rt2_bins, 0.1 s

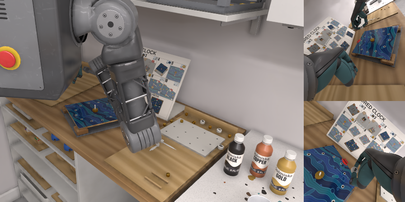R 458 -189 994, -1 -1 -100, 86 -51 0, 8, tips 17 30 106, 18 62 108, 7 45 63, -10 43 56. L 622 45 1004, 0 0 -100, 9 100 0, 0, tips 21 -44 80, 17 -48 124, 7 -44 74, -10 -40 66. Base. Camera -573 -342 1522, 89 -1 -45, 3 -100 6

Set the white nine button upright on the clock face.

0 137 143 126 129 127 126 255 128 128 128 128 128 128 128 128 128 128 128 128 128 128 128 128 128 128 255 128 128 128 128 128 128 128 128 128 128 128 128 128 128 128
